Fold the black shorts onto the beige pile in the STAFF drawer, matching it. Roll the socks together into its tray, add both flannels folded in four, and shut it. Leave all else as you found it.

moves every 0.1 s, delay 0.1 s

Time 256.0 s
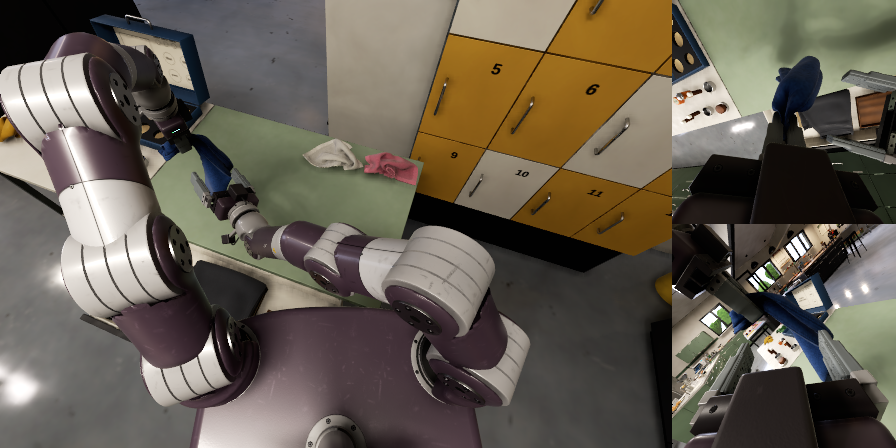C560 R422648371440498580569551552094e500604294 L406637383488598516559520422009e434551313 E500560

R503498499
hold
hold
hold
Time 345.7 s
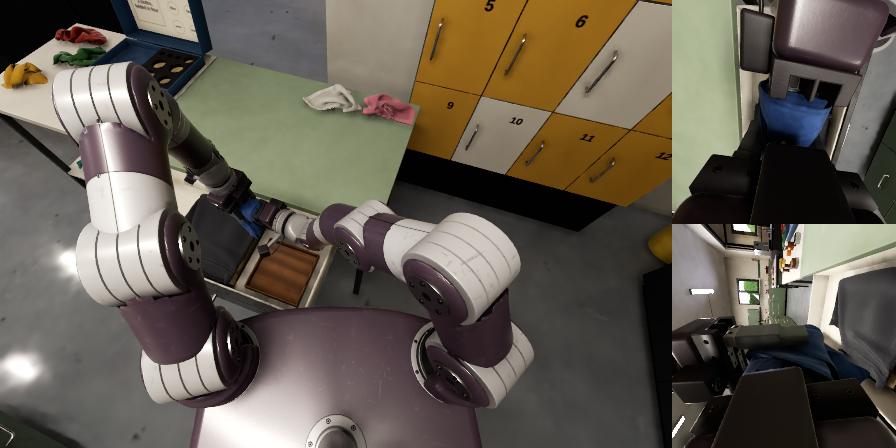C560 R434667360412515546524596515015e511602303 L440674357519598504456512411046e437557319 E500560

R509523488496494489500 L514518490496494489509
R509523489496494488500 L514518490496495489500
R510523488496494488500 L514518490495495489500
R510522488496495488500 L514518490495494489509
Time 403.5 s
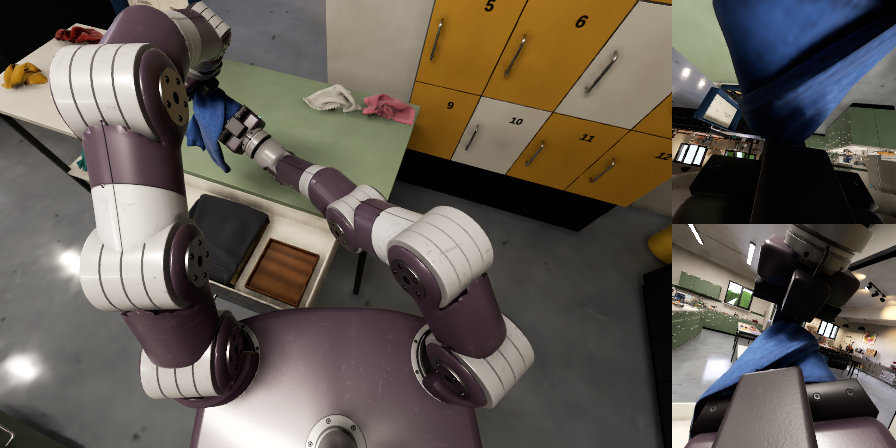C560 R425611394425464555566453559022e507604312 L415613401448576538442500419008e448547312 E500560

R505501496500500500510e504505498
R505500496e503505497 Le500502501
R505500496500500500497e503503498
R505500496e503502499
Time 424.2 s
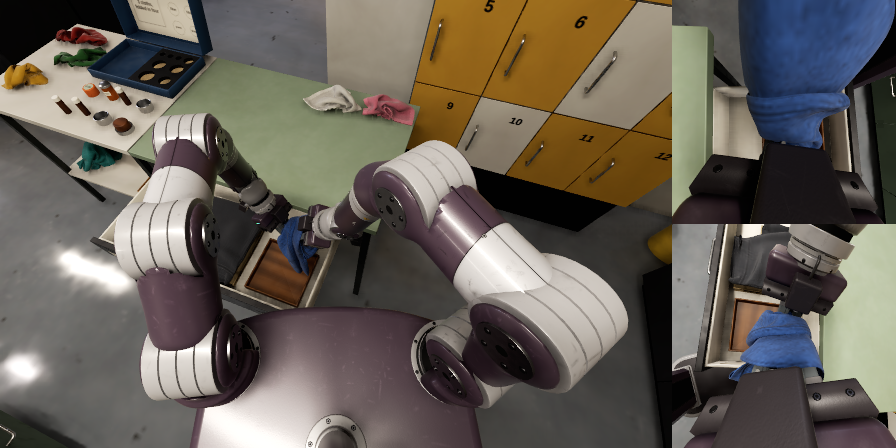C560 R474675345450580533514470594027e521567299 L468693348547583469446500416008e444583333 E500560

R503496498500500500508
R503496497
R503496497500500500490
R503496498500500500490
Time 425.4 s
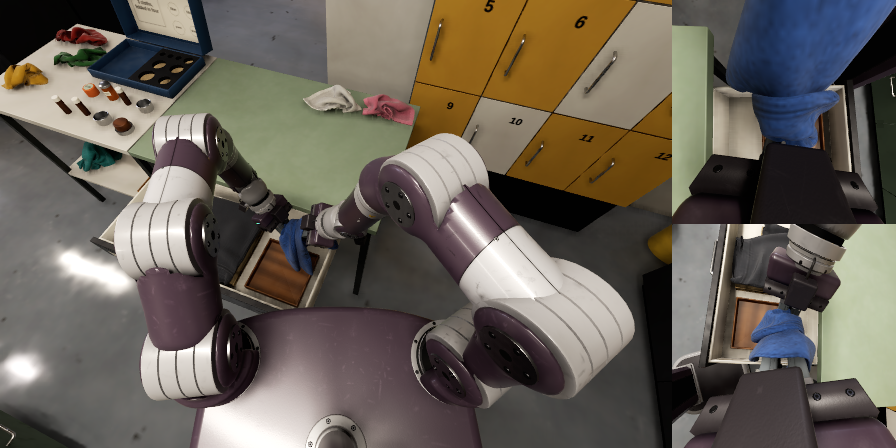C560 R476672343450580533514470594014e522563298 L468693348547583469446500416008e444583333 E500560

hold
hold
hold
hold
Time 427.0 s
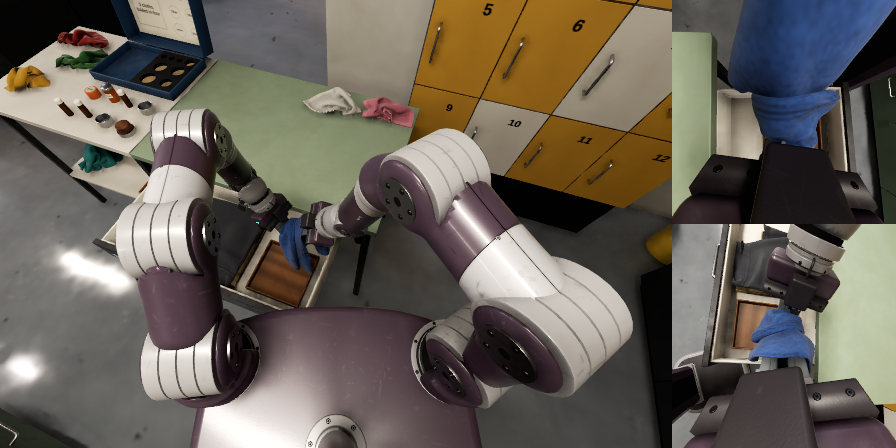C560 R476670343450580533514470594014e522562298 L468692347547583470445500416008e444582333 E500560

R501473498e501475500 L500473499e500475499
R501476499e500477501 L500476499e500477500
R500478500e500479502 L501478499e500480501
R500478500e500479501 L501478499e500479500
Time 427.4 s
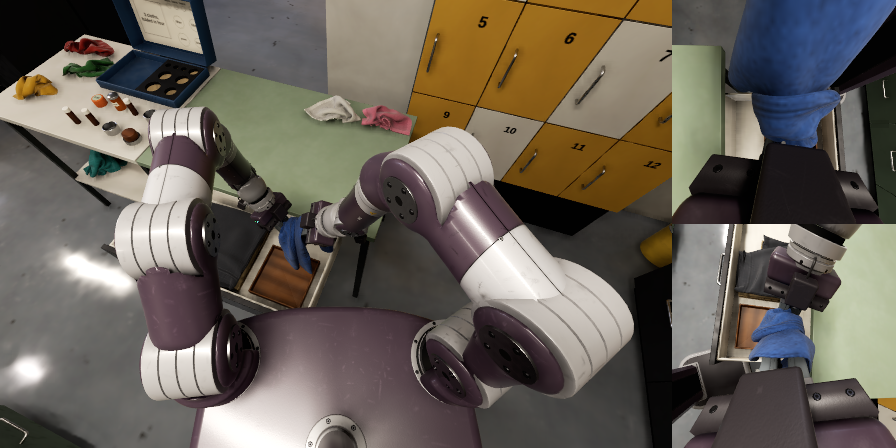C560 R476669343450580533514470594014e522561298 L468691348547583470446500416008e444581333 E500560

R500477499e500479500 L501477499e500479500
R501478498e500479500 L500478499e500479500
R501480498e500481501 L500480499e500481501
R501480499e500481501 L501480499e500481501
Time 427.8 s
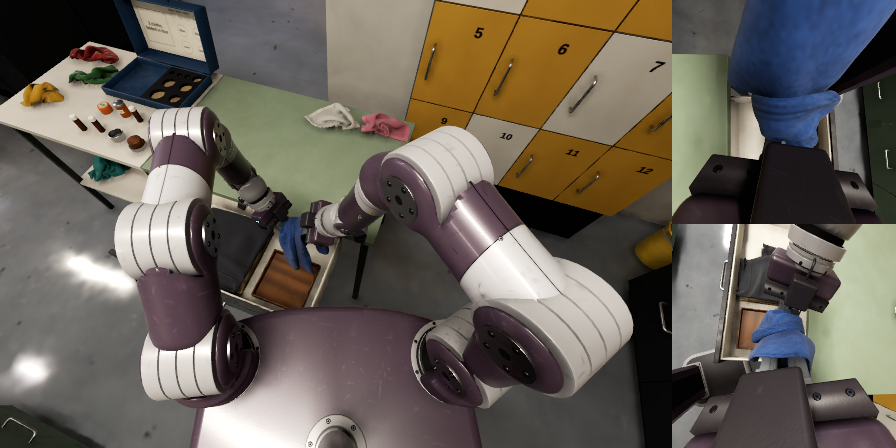C560 R476669343450580533514470594014e522561297 L468691348547583470446500416008e444581333 E500560

R500480499e500481502 L501480499e500481501
R500484499e499485503 L501484499e500485502
R501491499e499491503 L500491499e500492502
hold
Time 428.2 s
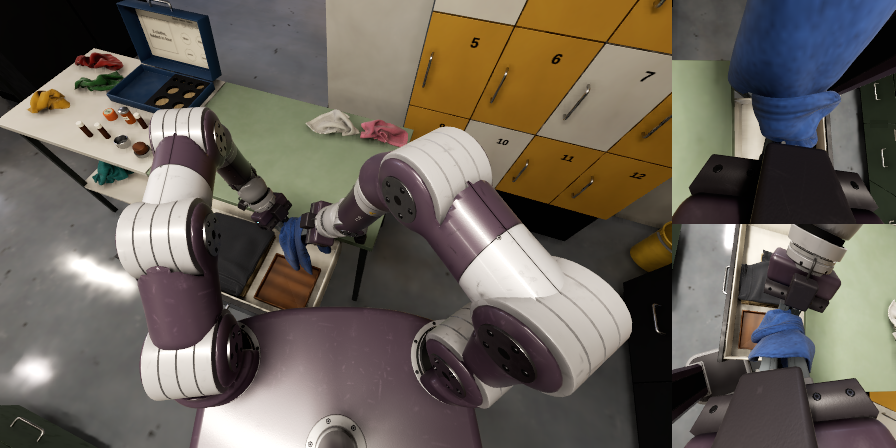C560 R476670343450580533514470594014e522562298 L468692348547583469446500416008e444581333 E500560

hold
hold
hold
hold
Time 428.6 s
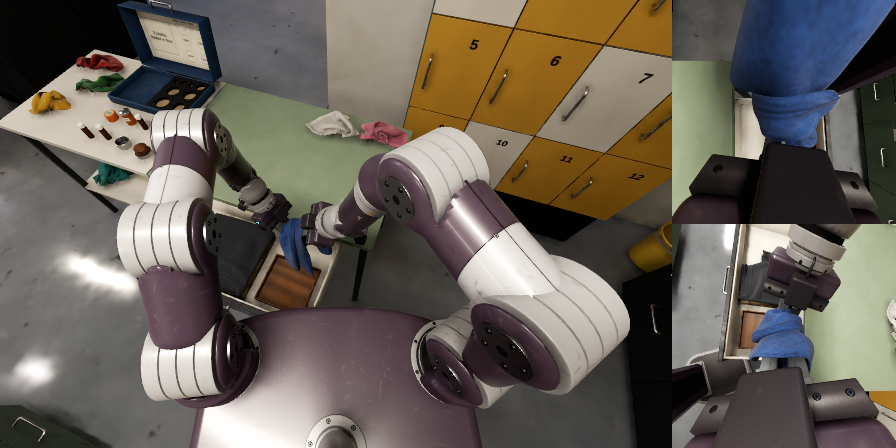C560 R476670343450580533514470594014e522562298 L468692348547583469446500416008e444582333 E500560

hold
hold
B507500500
B518500500
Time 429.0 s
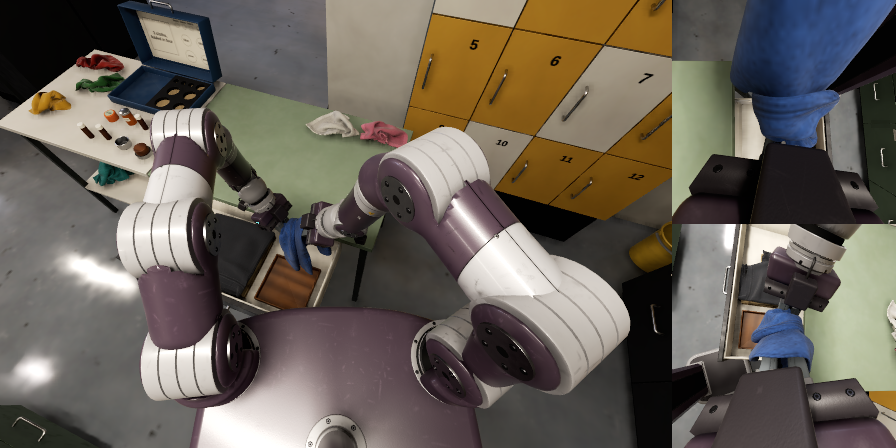C560 R476670343450580533514470594014e522562298 L468692348547583469446500416008e444582333 E500560

B530500500
B540500499
B548500499
B552500500
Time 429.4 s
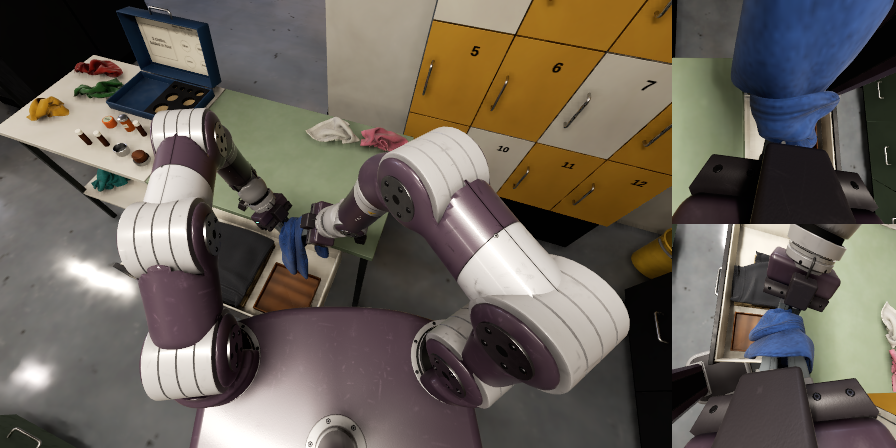C560 R476670344450580533514470594014e522562301 L468692349547583470446500416008e444582336 E500560

B554500500
B552500499
B548500499
B541500500
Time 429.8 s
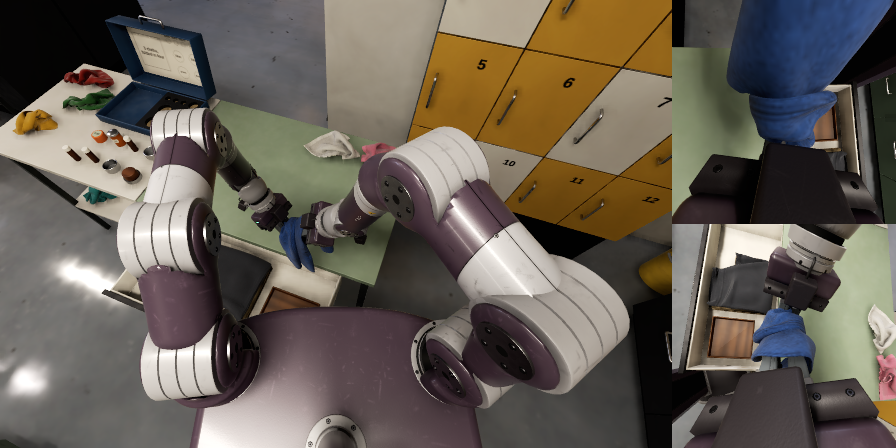C560 R476671343450580533514470594014e522562297 L468692347547583469446500416008e444582333 E500560

B531500500
B520500500
hold
hold
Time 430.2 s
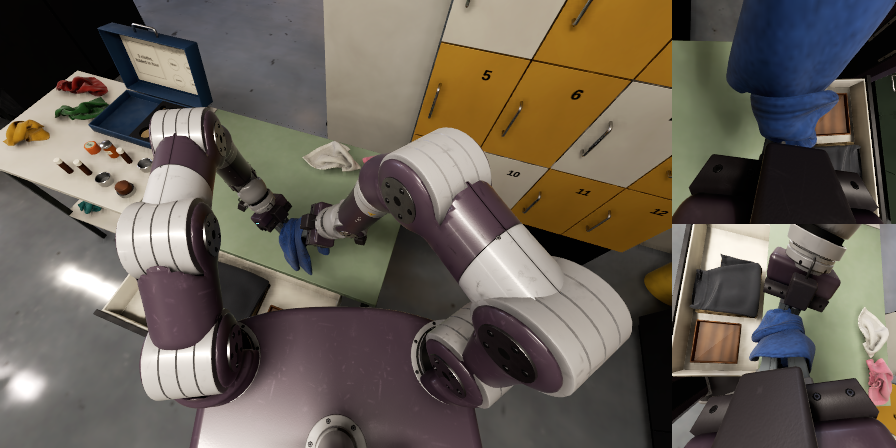C560 R476671342450580533514471595014e522562295 L468692346547583469445499416008e444581331 E500560

hold
hold
hold
hold
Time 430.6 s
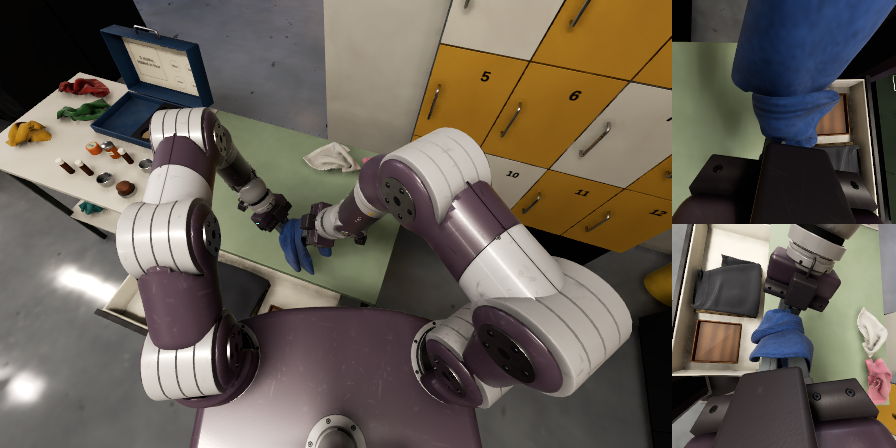C560 R476670344450580533514470594014e522562299 L468692348547583470446500416008e444582335 E500560

hold
hold
hold
hold
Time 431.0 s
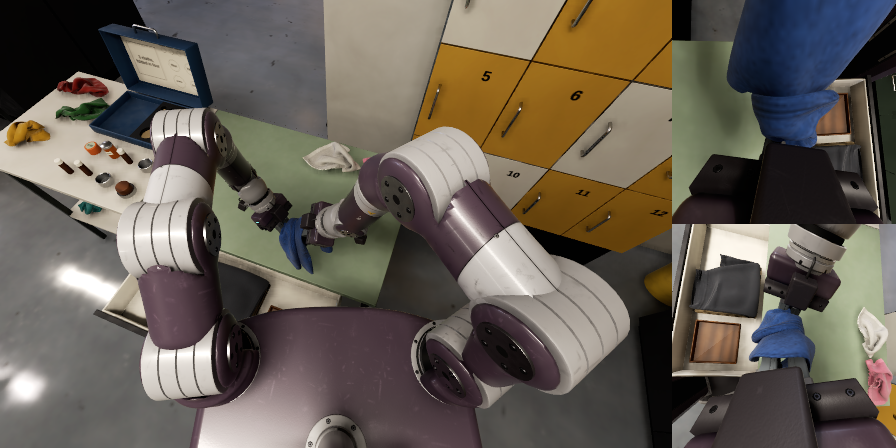C560 R476670343450580533514470594014e522562297 L468692347547583469445500416008e444582333 E500560

hold
hold
hold
hold
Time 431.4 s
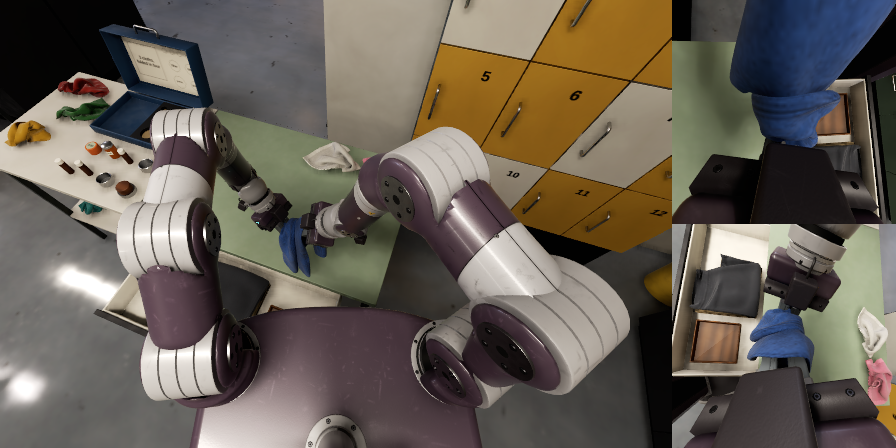C560 R476670343450580533514470594014e522562298 L468692348547583469446500416008e444582333 E500560

hold
hold
hold
hold
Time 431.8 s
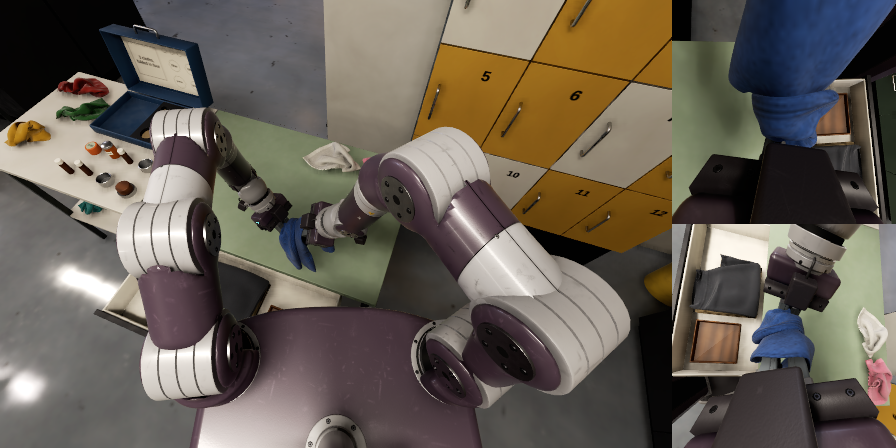C560 R476670343450580533514470594014e522562298 L468692348547583469446500416008e444582333 E500560

hold
hold
hold
hold
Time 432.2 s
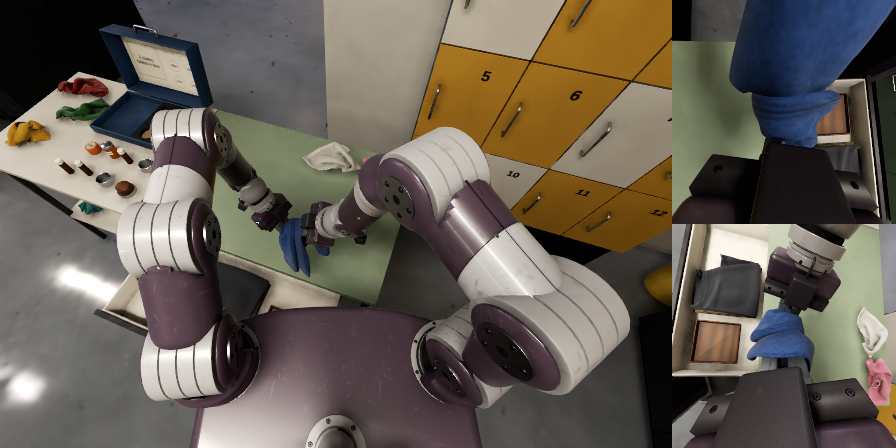C560 R476670343450580533514470594014e522562298 L468692348547583469446500416008e444582333 E500560

hold
hold
hold
hold
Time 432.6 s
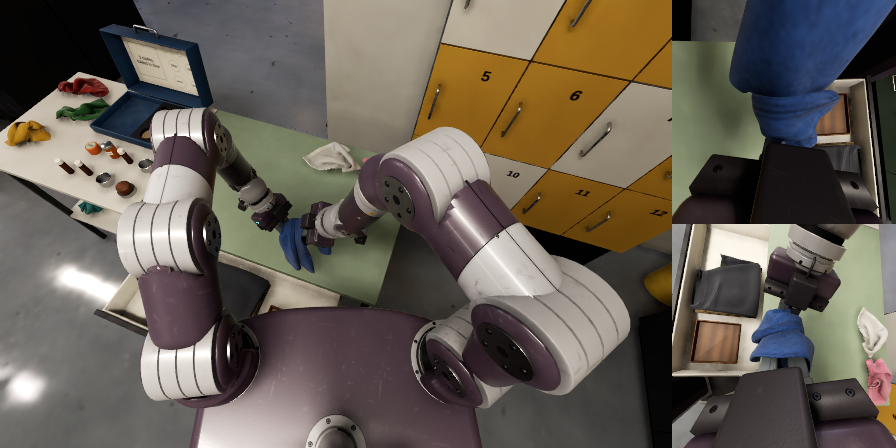C560 R476670343450580533514470594014e522562298 L468692348547583469446500416008e444582333 E500560

hold
hold
hold
hold
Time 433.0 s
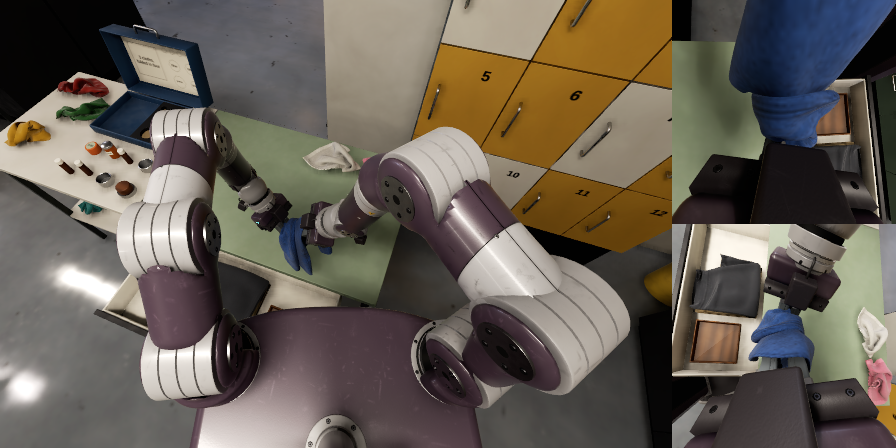C560 R476670343450580533514470594014e522562298 L468692348547583469446500416008e444582333 E500560

hold
hold
hold
hold
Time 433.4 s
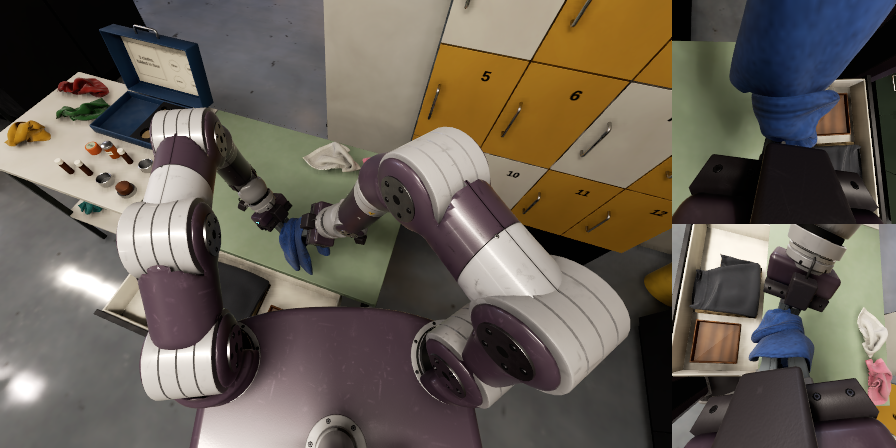C560 R476670343450580533514470594014e522562298 L468692348547583469446500416008e444582333 E500560

hold
hold
hold
hold
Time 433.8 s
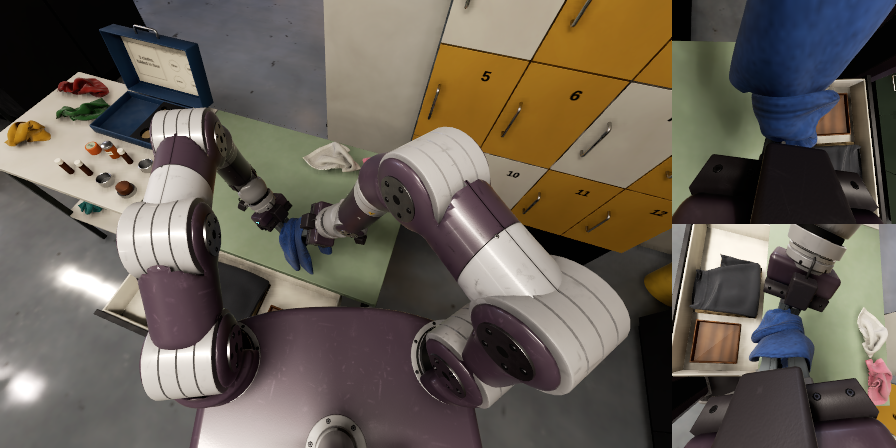C560 R476670343450580533514470594014e522562298 L468692348547583469446500416008e444582333 E500560

hold
hold
hold
hold
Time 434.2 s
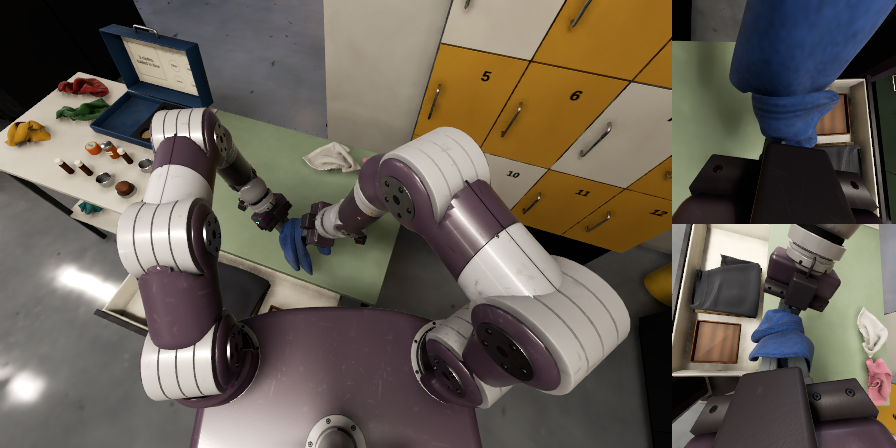C560 R476670343450580533514470594014e522562298 L468692348547583469446500416008e444582333 E500560

hold
R490502507502502503500 L488501509502502503500
R479504515504504506500 L475502518504504506500
R475505517504504506500 L470502522504504506500
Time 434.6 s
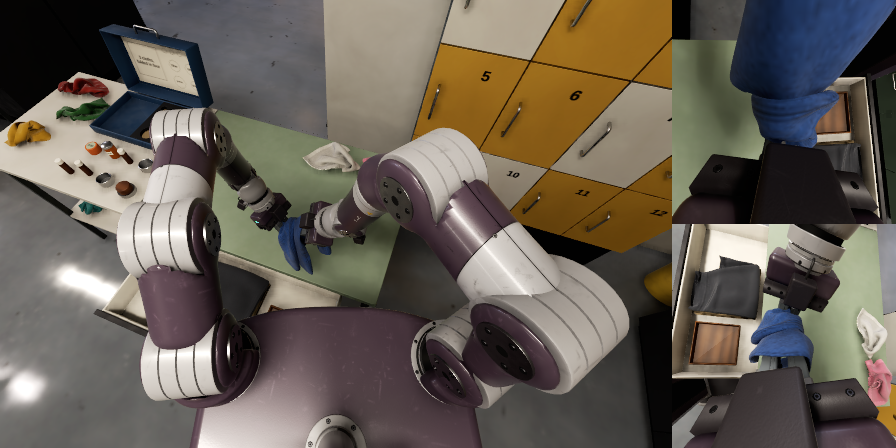C560 R474671345449579534516469594014e521563299 L466692349545584470444500417008e443582334 E500560

R474505517504504506500 L470503522504504506500
R474505517505504506500 L471502522505504507500
R475506516506504506500 L471502522505504507500
R476505516506505507500 L472502521505504507500
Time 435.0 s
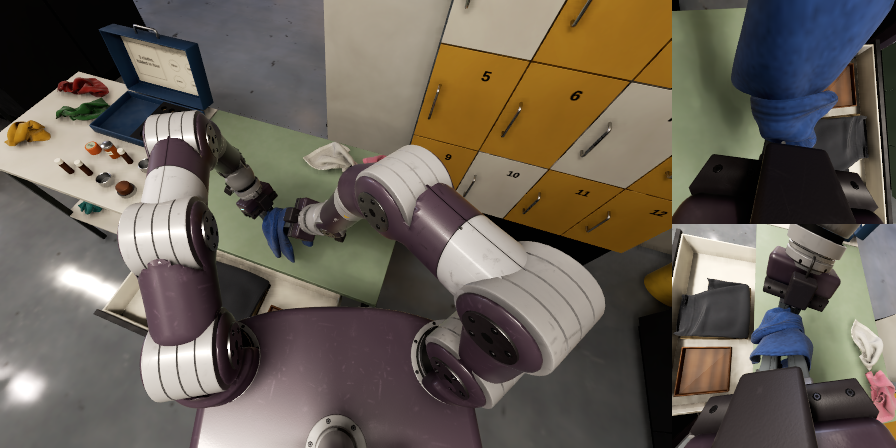C560 R463674353445572542524465591014e516572300 L453694359535590473439500420008e439585335 E500560

R479506516505504506500 L475503521505504507500
R497513512504503505500 L494510517505503505500
R517521508503502504500 L515518512504502504500
R528523506503502504500 L526522509503502504500
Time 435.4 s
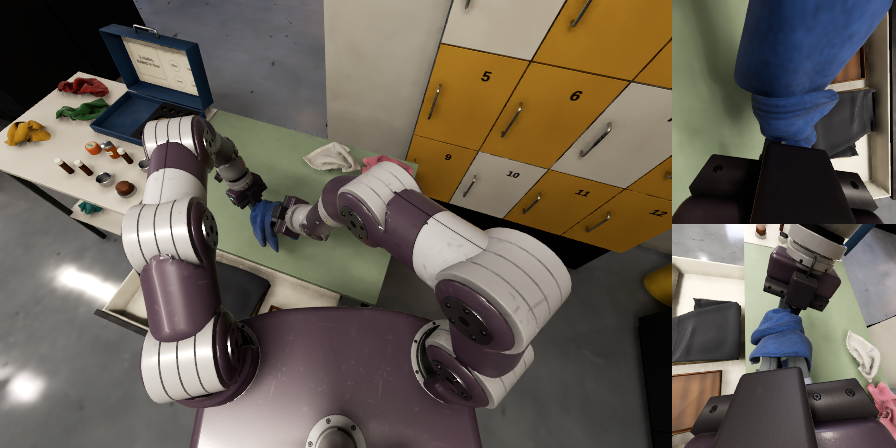C560 R456678360442564550533462586014e512581303 L445697369526594478435500424008e438589337 E500560

R529523505503502503500 L528522508503502503500
R527524505503502503500 L526521508503501503500
R526524506503502503500 L525520508503501503500
R526519506502501502500 L525517508
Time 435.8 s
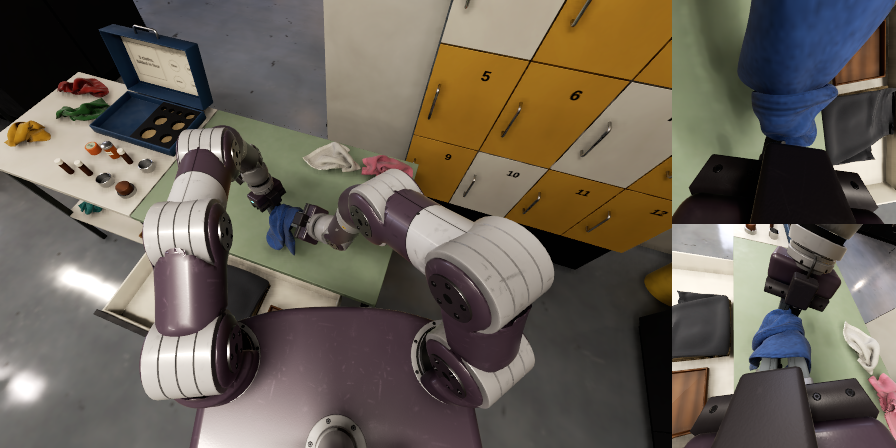C560 R467689363440559555537460584014e516591309 L455707373521596480433499426008e445597339 E500560

R526515506501501501500 L526514508502501501500
R526513506502502501500 L526512508502502501500
R527513506 L526511508502501501500
R527513506501501501500 L526511508502501501500
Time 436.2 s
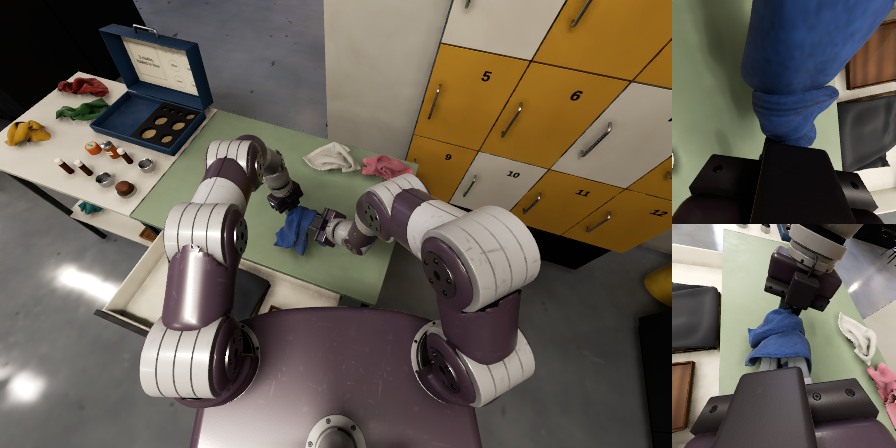C560 R478697366440556557540459582014e522599313 L467714376518597482431499427008e454606340 E500560

R526513507501501501500 L526511507502501501500
R526513507502502501500 L526511508502501501500
R524511506 L523511507
R515506503501501501500 L514506504
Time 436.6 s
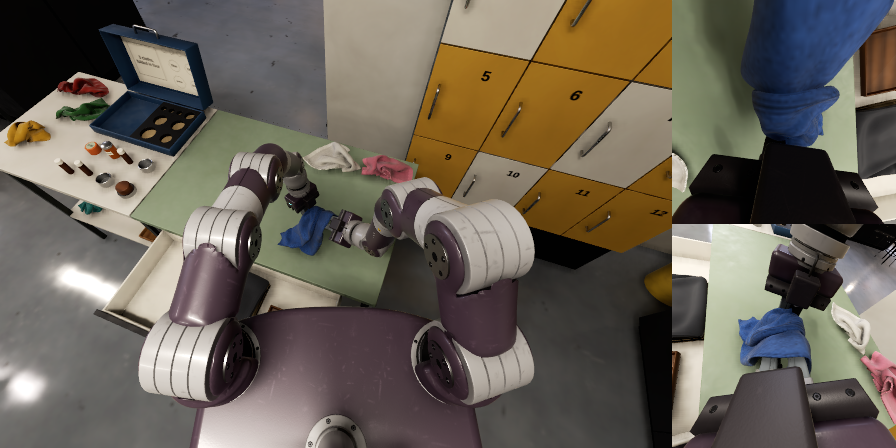C560 R490703369440554559542458580014e530605317 L478720380516597484430499428008e461614340 E500560

hold
L500499499501500500500
L499499498
hold
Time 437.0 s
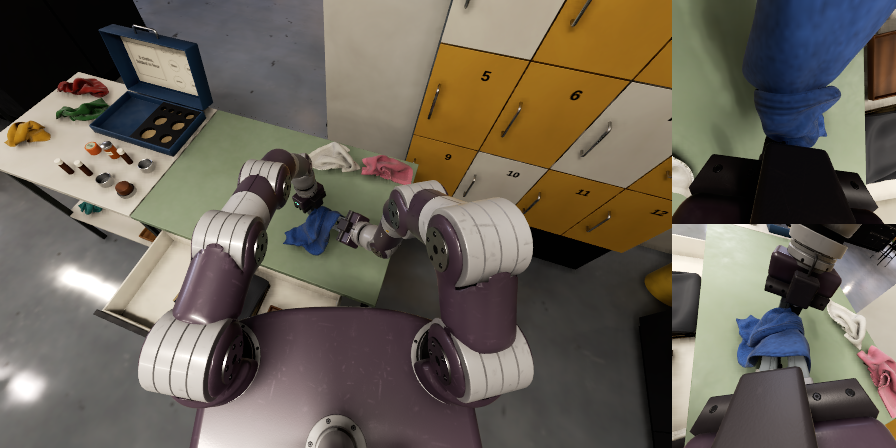C560 R493705370440552560543457580014e532608318 L481722381515598485430500428008e463617340 E500560

R500500499
hold
R500502499 L500502499
R500508499e501510498 L500508499e500511501
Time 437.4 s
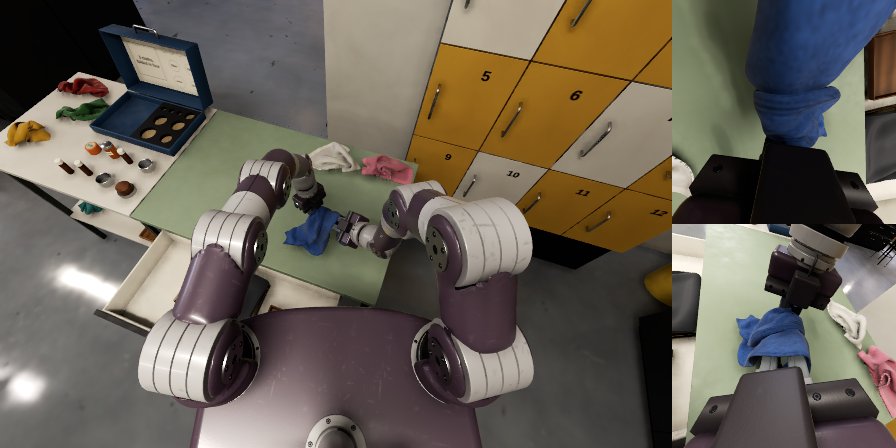C560 R493705370440553560543457580014e532608318 L481722381515598485430500428008e463617340 E500560

R500516499e501518498 L499516499e500518501
R500522499e500523500 L500522499e500525500
R500526499e500526501 L500525499e500529499
R500525499e500526501 L500525498e500528499
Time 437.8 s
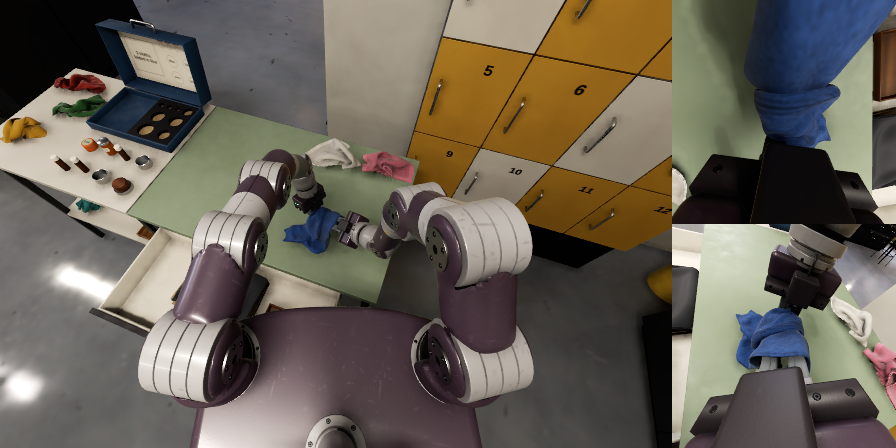C560 R494705371440553560543457580014e533608318 L481722382515598485430500428008e463618340 E500560

R500521499500500500500e500522500 L500521499e500524500
R500519499e500521500 L500519499e500522501
R500517499e500519500 L500517498e500520501
R500512499e501514499 L500512499e500514501
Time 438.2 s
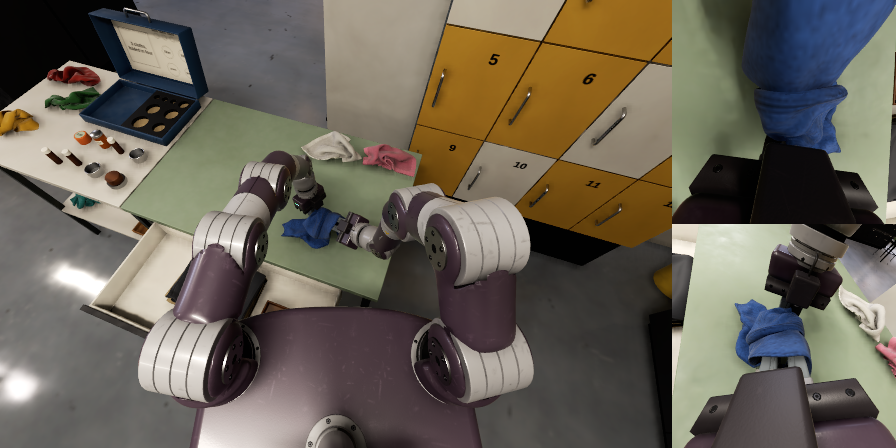C560 R493706370440553560543458580014e533609318 L481723381515598485430500428008e463619340 E500560

Re500506500
hold
hold
hold
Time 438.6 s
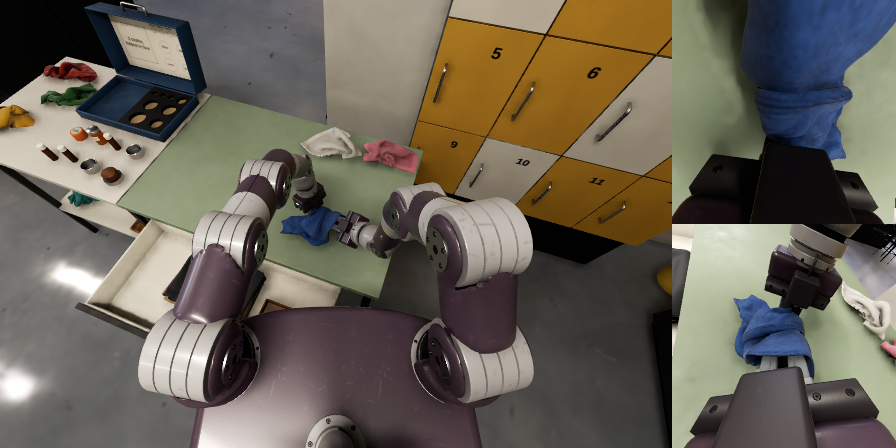C560 R493705370440553560543457580014e533608317 L481722382515598485430500428008e463618340 E500560

Re501501500 Le500502500
hold
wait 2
R500499499500500500497 L500499498500500500517
R500499499500500500496
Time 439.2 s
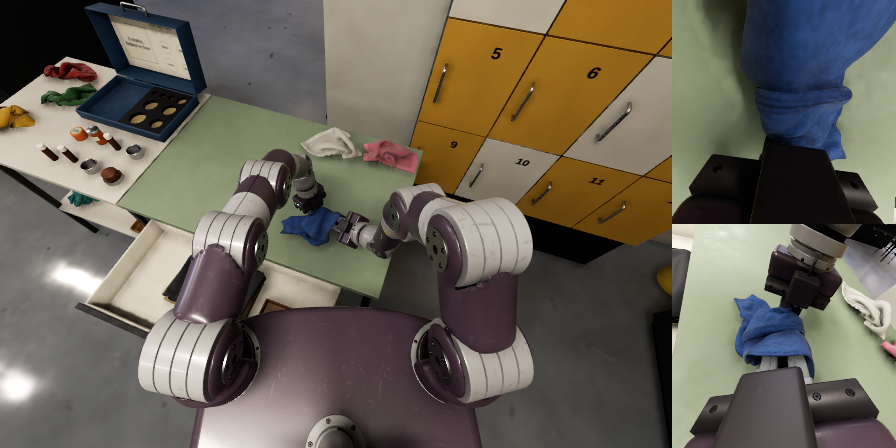C560 R494706370440553560543458580014e533608317 L481722381515598485430500428008e463618340 E500560

L500499499
R500499499500500500503
hold
L500499499500500500525
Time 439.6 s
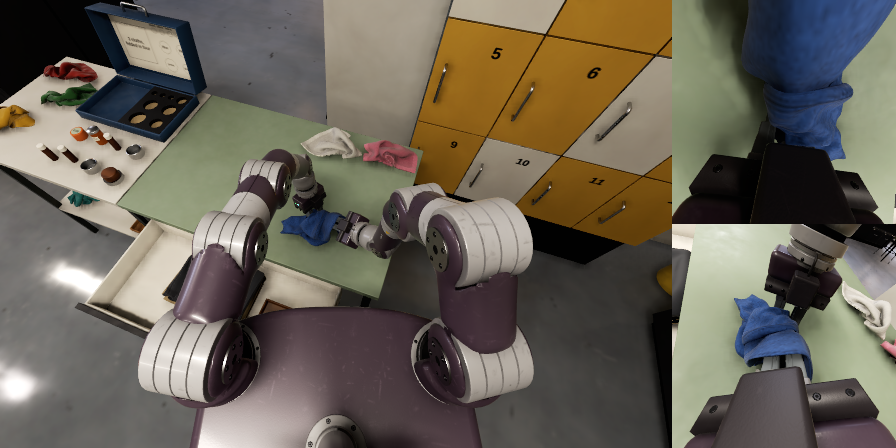C560 R494705370440553560543458580011e533608317 L481722381515598485430500428025e463618340 E500560

R500499499500500500497
hold
hold
R500500499499500499503 L499498499
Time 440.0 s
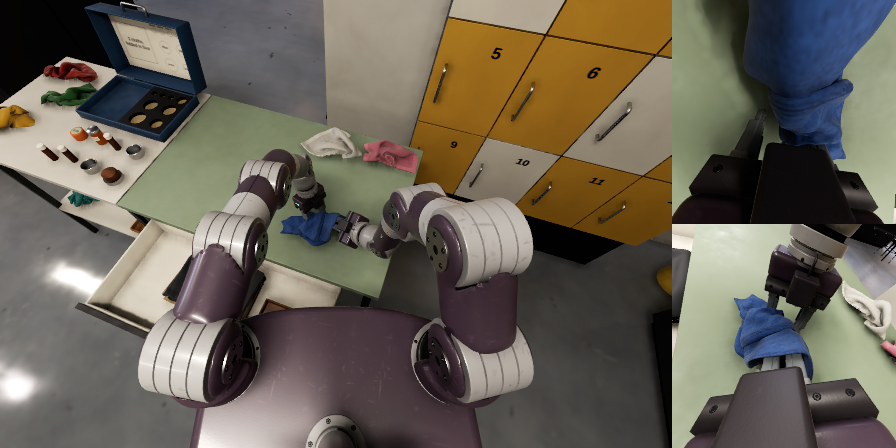C560 R494705370440553560543458580010e533608317 L481722381515598485430500428050e463618340 E500560

R501501498495500494500 L498493499
R503502497491500490505 L496488500500500500504
R504503496489500489500 L495485500
R504502496488500488507 L495485500
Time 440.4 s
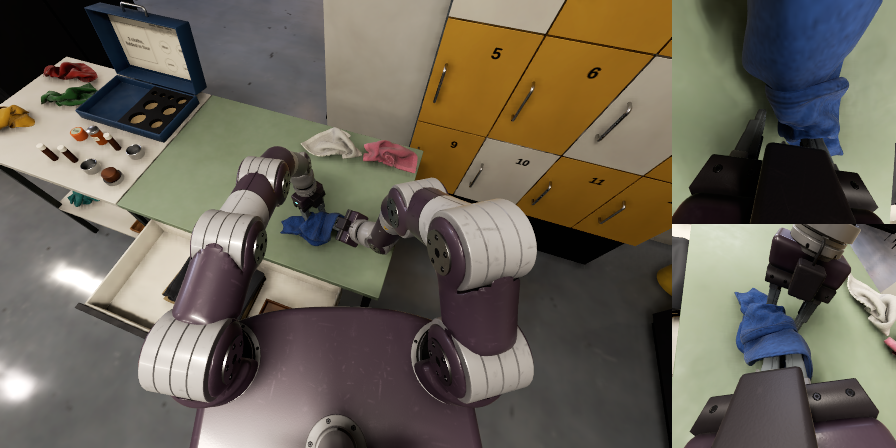C560 R494706370444562556539461583010e531604318 L480720382515598485430500428054e463615340 E500560

R504502496488500488500 L496485501
R504502496489500488500 L496486500500501500504
R505502497489500488500 L496486500
R505501496489500488503 L496486500500500500500
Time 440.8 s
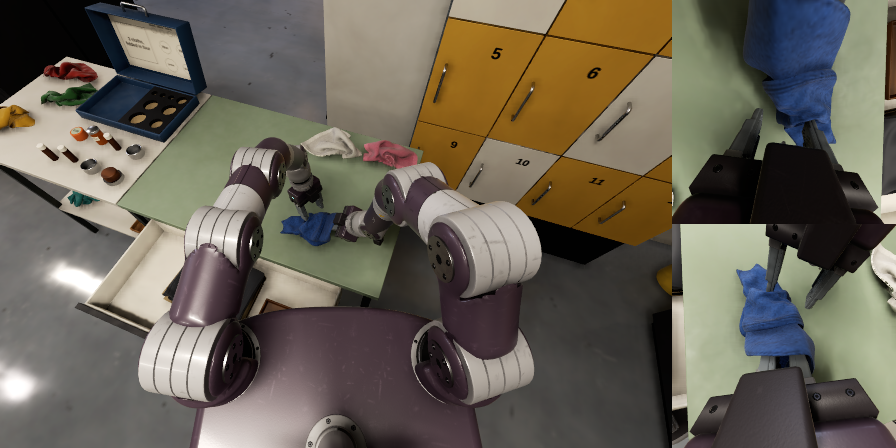C560 R496708369457579543533470589017e528597319 L479714382515598485430500429058e462609341 E500560

R504501497489500489500 L496486500
R504501496490500490497 L496487500500499500505
R506494494493500493500 L490491499501495502500
R507484495 L482494497501489503504
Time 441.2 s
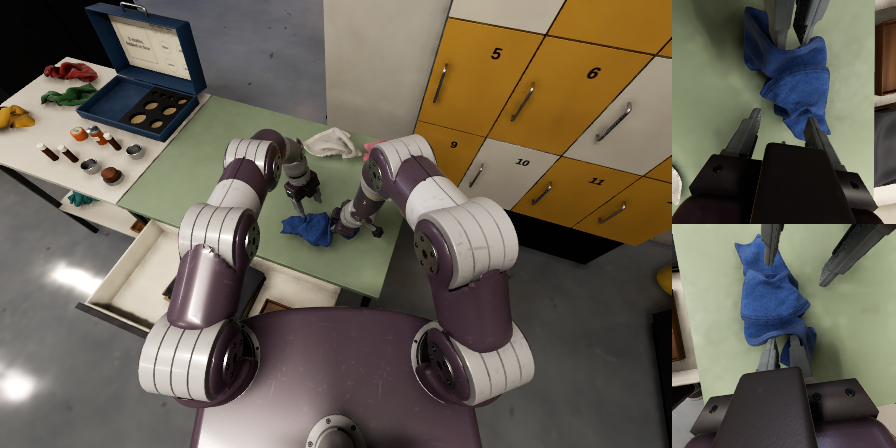C560 R498709367471592528529480594017e523590328 L477708383516598485430500428063e461604341 E500560

R508480494 L478495495501486504500
R508480494 L478495494502486505503
R508481494 L478495495502486505500
R508481495500500500497 L477496495502486504503
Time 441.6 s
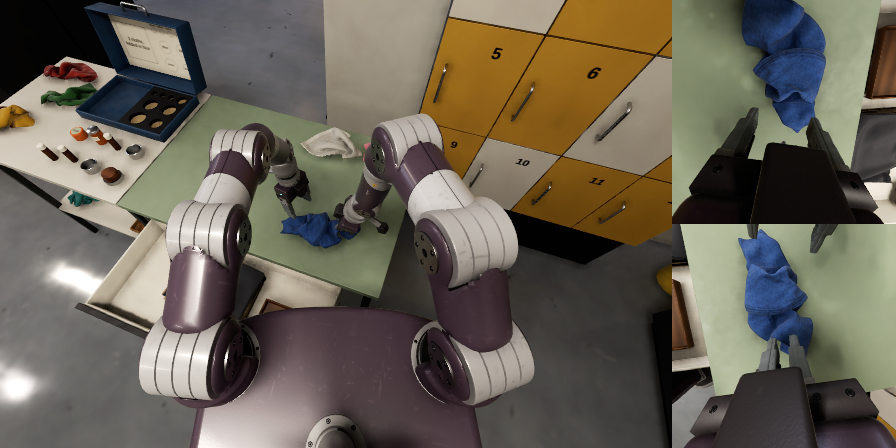C560 R502701365474593526528481594017e524582328 L468706382512599490445499416070e457597340 E500560

R508481495 L477496496502486504500
R508481494 L477496495502486505504
R508481494 L477496495502485505500
R508481493 L478496494502486505503
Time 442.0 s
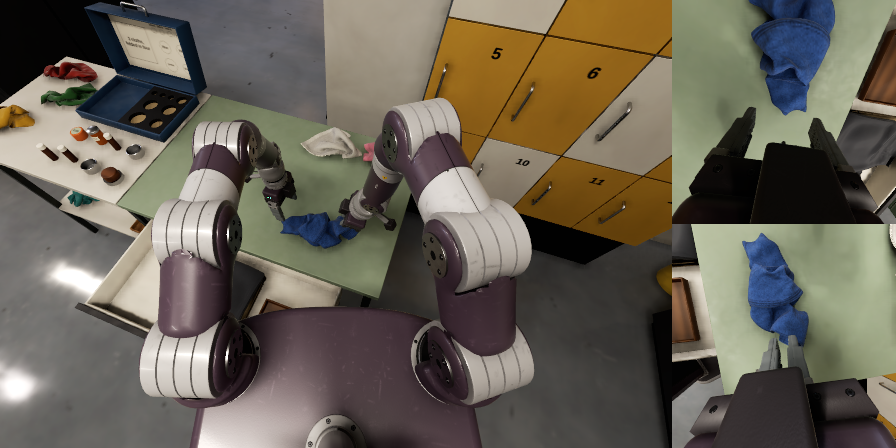C560 R505693363474593527529481594014e527573326 L458704380507600496465499406077e452592338 E500560

R508482493 L477495495502486505500
R508482494500500500497 L478495495502486504500
R505488496 L486497496501491503500
R502496498 L495498498
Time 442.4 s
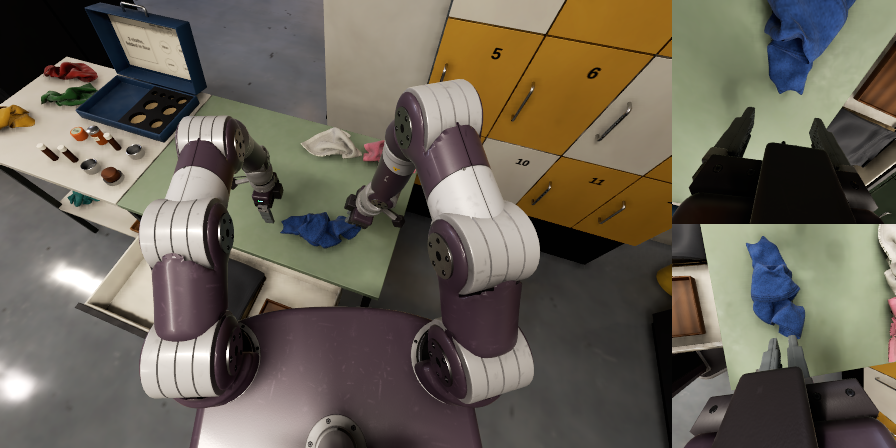C560 R509684361474593527529481594011e530565324 L448703378501600500486500401080e448588337 E500560

hold
L501499500500500500500
hold
hold
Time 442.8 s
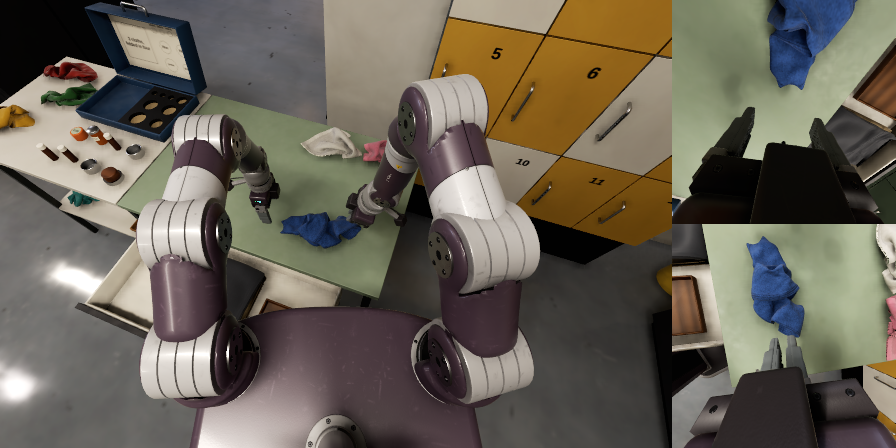C560 R509684360474593526528481594011e530564324 L446703378500600500489500401080e447588337 E500560

L502502498500493500497
L504505499500486500500
L505505499500483500496
L506505499500483500500
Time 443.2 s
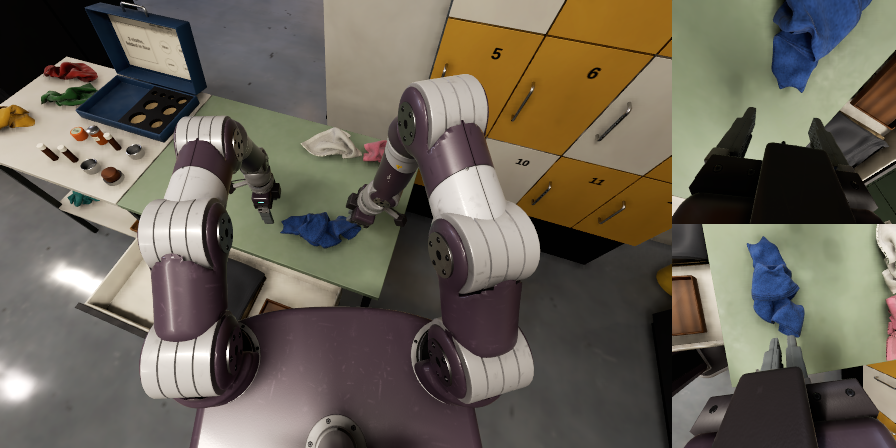C560 R509684360474593526528481594011e530564324 L447704378500600500500500400077e448589337 E500560

L506505499500483500497
L505505499500483500494
L505505499500484500496
L505505499500484500496
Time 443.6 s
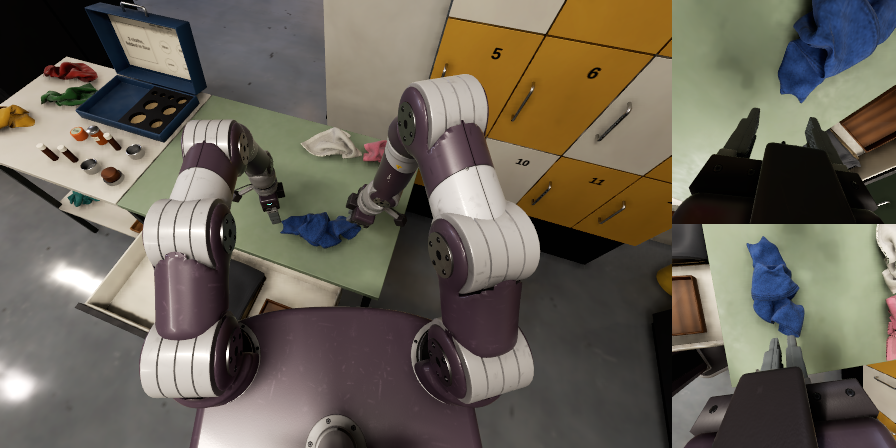C560 R509684360474593526528481594011e530564324 L449707378500600500526500404067e449591338 E500560

L506505499500484499500
L506505499500484499496
L505505499500483500500
L505505499500483500497
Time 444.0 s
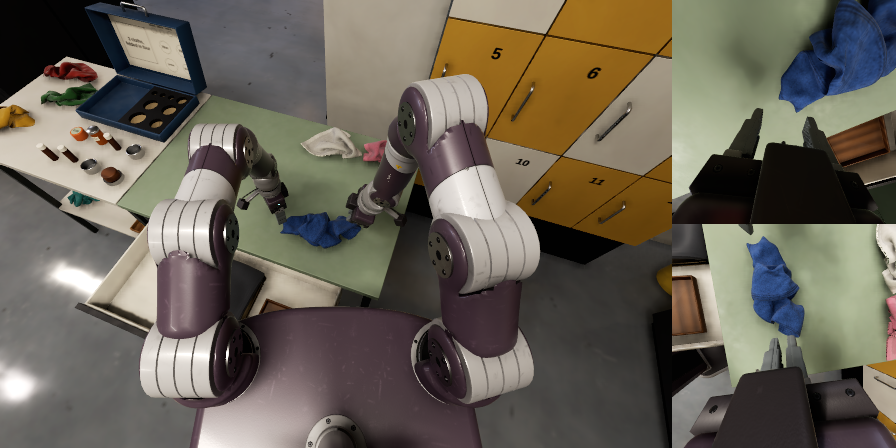C560 R509684360474593526528481594011e530564324 L452709378500600500550499413059e451594338 E500560

L505505499500484500500
L505505499500484500496
L505505499501484500500
L505505499501484500497
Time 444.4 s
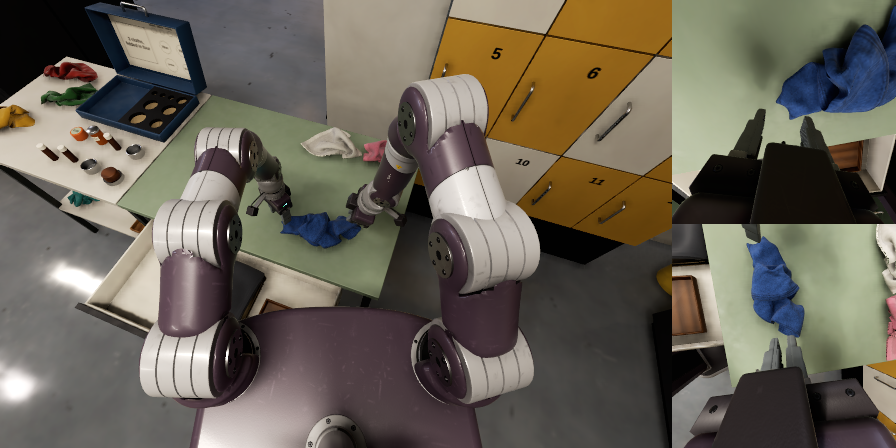C560 R509684360474593526528481594011e530564324 L454712378500600499570500429052e452596339 E500560

L506505499500483500500
L506505499500483500496
L505505499500484499500
L505505499500484499497
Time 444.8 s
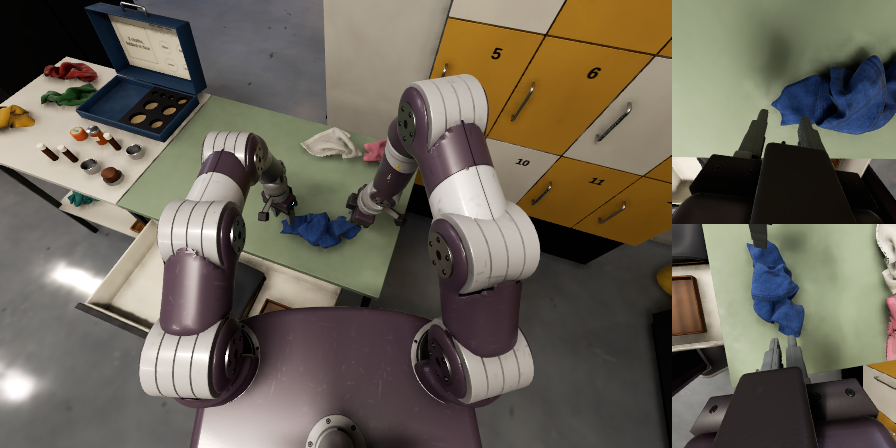C560 R509684360474593526528481594011e530564324 L456715378500600500586500449045e454598339 E500560

L505505499500483500500
L505505499500483500496
L505504499500484500500
L505506499500485500500
